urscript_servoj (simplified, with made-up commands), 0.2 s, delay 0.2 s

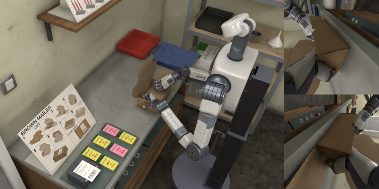R joints -4 19 -22 116 28 -50 -81, 492 -103 25, 76 -10 -64, 6 99 -8, 0, tips 15 41 123, 22 55 124, 4 55 125, -12 53 121, -27 55 109. L joints -7 19 -18 119 30 -48 -82, 487 119 37, 78 11 -62, -10 99 5, 13, tips 16 -33 123, 21 -61 124, 5 -61 124, -13 -61 122, -27 -62 110. Torso joints 791. Base. Camera -47 1266 1346, 31 -65 -69, -88 -48 5
right: servoj([-0.0667, 0.3373, -0.3782, 2.0286, 0.4961, -0.8640, -1.4095])
right: rq_move(255)
right: set_thumb([0.015, 0.041, 0.123])
right: set_index([0.022, 0.055, 0.124])
right: set_middle([0.004, 0.055, 0.125])
right: set_ring([-0.012, 0.053, 0.121])
right: set_little([-0.027, 0.055, 0.109])
left: servoj([-0.1248, 0.3345, -0.3107, 2.0786, 0.5164, -0.8448, -1.4267])
left: rq_move(221)
left: set_thumb([0.016, -0.033, 0.123])
left: set_index([0.021, -0.061, 0.124])
left: set_middle([0.005, -0.061, 0.124])
left: set_ring([-0.013, -0.061, 0.122])
left: set_little([-0.027, -0.062, 0.110])
set_torso([0.791])
set_base([0.000, 0.000, 0.0000])

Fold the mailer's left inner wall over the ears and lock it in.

right: servoj([-0.0684, 0.3385, -0.3796, 2.0255, 0.4967, -0.8556, -1.4144])
right: rq_move(254)
right: set_thumb([0.015, 0.055, 0.117])
right: set_index([0.020, 0.043, 0.119])
right: set_middle([0.004, 0.054, 0.124])
right: set_ring([-0.012, 0.052, 0.120])
left: servoj([-0.0979, 0.4104, -0.3241, 2.0675, 0.6968, -0.8079, -1.4720])
left: rq_move(167)
left: set_thumb([0.015, -0.020, 0.125])
left: set_index([0.021, -0.072, 0.125])
left: set_middle([0.005, -0.072, 0.125])
left: set_ring([-0.013, -0.073, 0.122])
left: set_little([-0.027, -0.075, 0.110])
set_base([0.000, 0.000, 0.0001])
